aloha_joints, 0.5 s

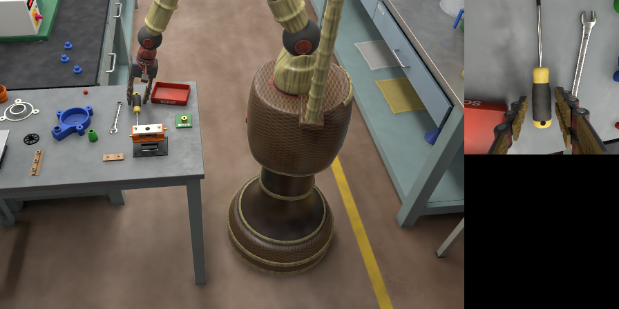R joints -6 29 10 114 2 10 77, 617 64 888, 28 3 -96, 91 29 28, 43. Torso joints 237. Base. Camera 140 1290 1974, 6 -67 -74, -99 -11 2
[-0.105, 0.513, 0.177, 1.990, 0.037, 0.170, 1.336, 0.33, 0.237, 0.000, 0.000, 0.000]

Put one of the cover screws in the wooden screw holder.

[-0.147, 0.386, 0.103, 1.991, -0.005, 0.437, 1.434, 0.33, 0.237, 0.000, 0.000, 0.000]
